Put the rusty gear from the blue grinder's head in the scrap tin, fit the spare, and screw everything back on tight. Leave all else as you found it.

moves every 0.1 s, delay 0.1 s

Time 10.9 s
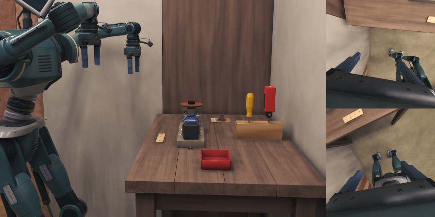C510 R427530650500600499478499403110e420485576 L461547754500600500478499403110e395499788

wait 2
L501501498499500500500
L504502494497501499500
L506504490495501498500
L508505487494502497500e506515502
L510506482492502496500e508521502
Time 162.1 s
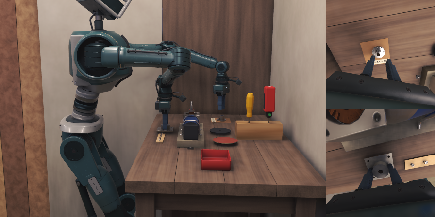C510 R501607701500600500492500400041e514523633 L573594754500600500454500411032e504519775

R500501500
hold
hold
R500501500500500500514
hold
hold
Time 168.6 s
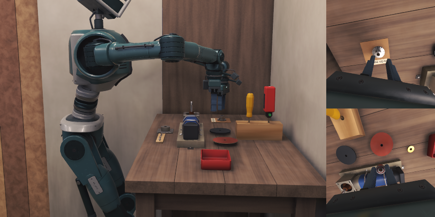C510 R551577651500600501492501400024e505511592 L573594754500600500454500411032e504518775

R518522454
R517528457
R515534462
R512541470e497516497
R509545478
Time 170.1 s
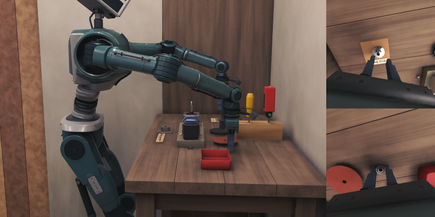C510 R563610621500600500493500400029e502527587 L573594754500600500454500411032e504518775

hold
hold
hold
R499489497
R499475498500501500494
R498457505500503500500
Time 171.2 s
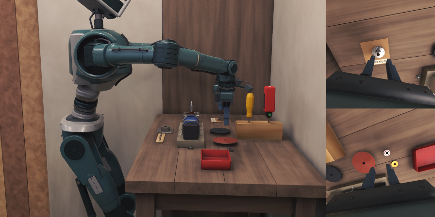C510 R559583631501600500483500401032e501515584 L573594753500600500454500411032e504518775

R481474548500506501500
R480479550500506500500
R479484552500505500500
R479487553500505500500
R479491554501506501500e512490532
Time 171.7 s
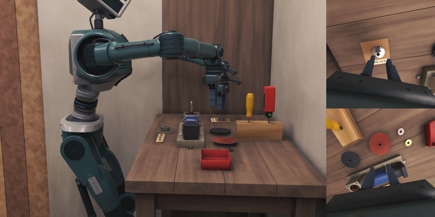C510 R548571657500600500473500404032e506508593 L573594754500600500454500411032e504519775

R480494554501506501500
R479496554500506500500
R479497554500506500500
R479499554500506500500
R479502552501506500500
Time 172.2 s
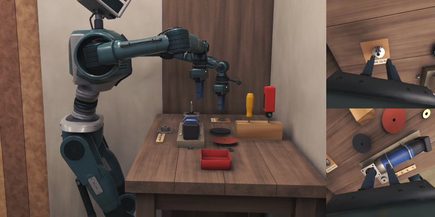C510 R539568682500600500464500407032e512504613 L573594754500600500454500411032e504519775

R483506542501506500500
R489509530501505500500
R495507516500503500500
R498503505
hold
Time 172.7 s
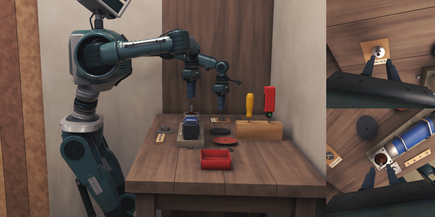C510 R531571701500600500455500411032e513506629 L573594754500600500454500411032e504519775

hold
R500514499501500500494 L502512503
R500528499 L504524506
R500539499 L503529505
R500540500 L502525502
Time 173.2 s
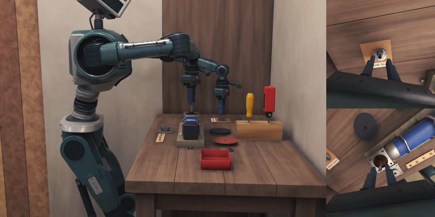C510 R531578701500600501455501411026e514509629 L574601755499600500454499411032e505522774

R500531501 L500519500
R500519500 L500513499
R500508500 L500506500
hold
hold
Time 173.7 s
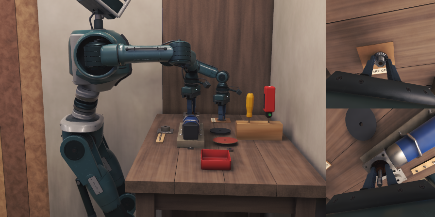C510 R531590701500600501455501411026e514516630 L574607755500600500454500411032e505527771

R501500500500501500474 L500504500500500500468
hold
hold
L499504501
hold
hold
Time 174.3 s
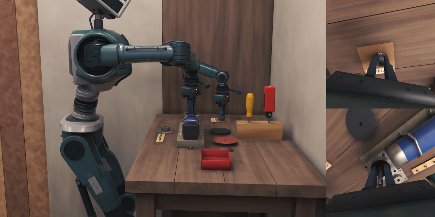C510 R531590701500600501454501411020e514516630 L575607755500600500454500411020e505527771

R500495499
R500489499
R500483499
R500478500
R500476500
R500467500
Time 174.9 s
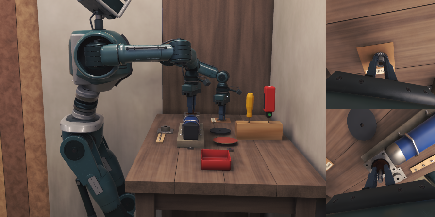C510 R531587701500600501454501411020e514515630 L575607755500600500455500411020e505527771

R500460500e499480499
R500457500e498478498 L499504501500500500500
R500464500e498481500
R500473500e498486500
R500484500e499492500
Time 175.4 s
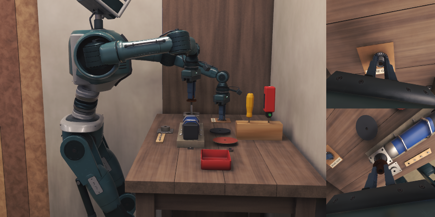C510 R531571701500600501454501411020e513506628 L575607755500600500454500411020e505527771

Re500498501
hold
hold
R502500487500499501500 L499490500
R503500473500498501500e499499475 L498475500
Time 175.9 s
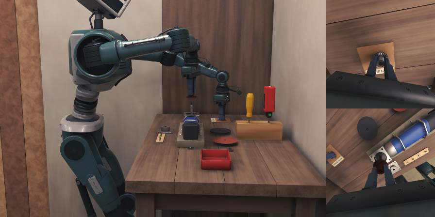C510 R531567701500600501454501411020e513504628 L574607755500600500454500411020e505527771

R504500457500498500500e497498461 L498456497e497471514
R504500447500498499500e493498453 L494446492e496466514
R505501442500498500500e490500449 L490444486e492465512
R506502441e486502450 L484447480e492467512
R506503442499498500500e483502453 L478454473e491470510
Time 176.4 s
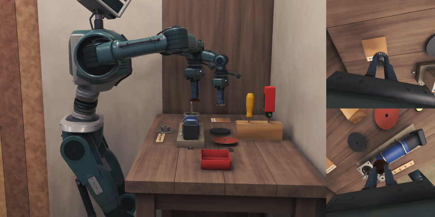C510 R533567676500600501458501409020e510504607 L571583751501600500455501411020e503514777

R505503442e480503454 L474460468
R505503442500498500500e478503458 L470468461
R505504443e476505460 L467474458
R505505443500498500500e475506464 L465482456
R505506442499498500500e474507467 L464487455
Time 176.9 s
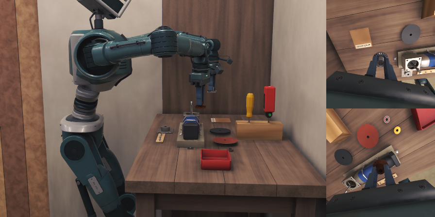C510 R536569646500600501460501408020e499506583 L556566733501600501455501411020e499500780

R505508442499498500500e473506470 L464493453
R506509443e473509472 L464496453
R506510443500498500500e473508475 L464500453
R505513443e475509479 L465505456
R505516445500498499500e476509482 L474513467
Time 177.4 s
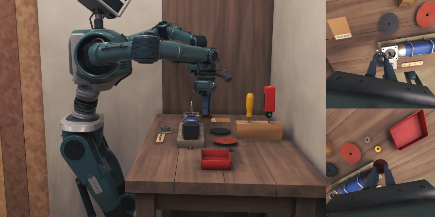C510 R539574616499600501464500407020e485510567 L537563708500600501455501411020e501494774

R505520446e480509486 L484517479
R505526451499498500500e485509490 L493513491
R504532457499498500500e491510494 L498505498
R503533470e496510497
R502529484500499499500e499508499
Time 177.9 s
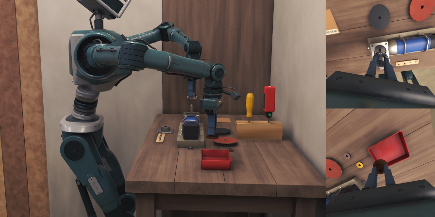C510 R541588590499600500467500406020e475515560 L531569701500600500455500411020e503495768

R501517495
R500507499500499500500
hold
hold
L499506501
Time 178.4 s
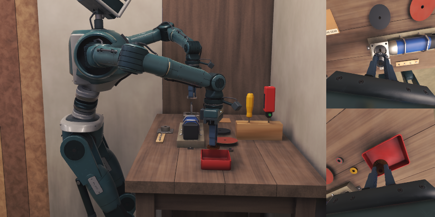C510 R541594588500600501468500405020e475517560 L531569701500600500455500411020e503495768

L498512502
L498512502
L499508501
L500505500
L500505500
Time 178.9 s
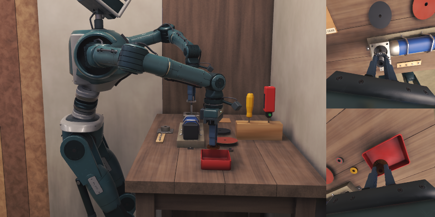C510 R541594588500600501468500405020e475517560 L531573701500600500455500411020e504497769

hold
hold
hold
L500504500
L500507500
L500509500
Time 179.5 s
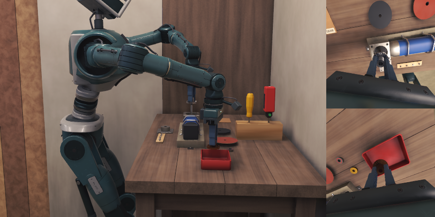C510 R541594588500600501468500405020e475517560 L531574701500600500455500411020e504498769

L500509500
hold
hold
hold
R497509497 L500506500
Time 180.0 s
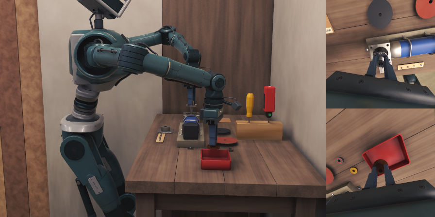C510 R541594588500600501468500405020e475517560 L531578701500600500455500411020e505500768

R494519495 L500514500
R495526495 L500520500
R498525498 L500522500
R500519500 L500522500
R500511500 L500521501e503508495
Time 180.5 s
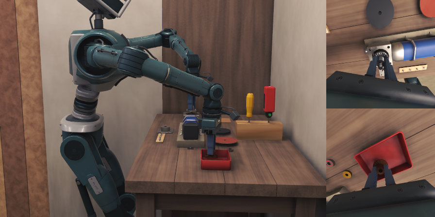C510 R540603586500600501468501405020e475520560 L531585701500600500455500411020e506504768

R501505500 L500520500
L499517500
L499515500
L500514501
R500501500 L500515501
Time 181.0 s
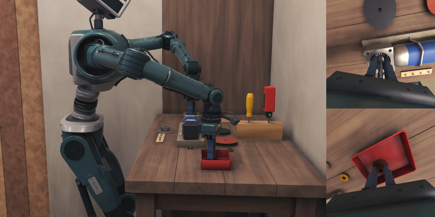C510 R540606586500600501468500405020e476521561 L531591701500600500455500411020e507506766

hold
hold
R501507500500500500512 L500507501
L500501501500500500510
R501506500 L499500501500500500506
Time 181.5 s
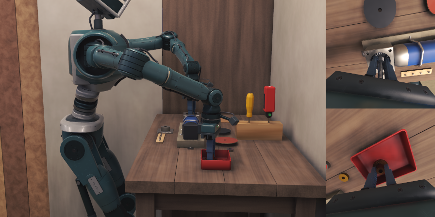C510 R539607586500600500468500405027e476521561 L531591701500600500455500411020e507507766

L499500500
R500502500500500500500
hold
hold
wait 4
R500491500 L500488499
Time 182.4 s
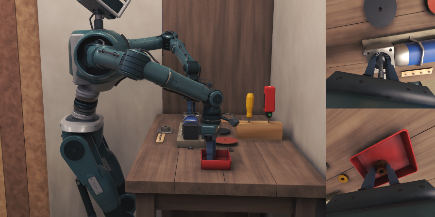C510 R539607587500600500468500405032e476521561 L530591702500600500455500411026e507507767

R502479501500500500506 L500475499
R508469510500498500500 L500461500e494478505
R514469522500495500500 L500452501500500500536e492474505
R522477534500492500500 L503448503e490474507
R527487540500492500500 L505448508e489477509
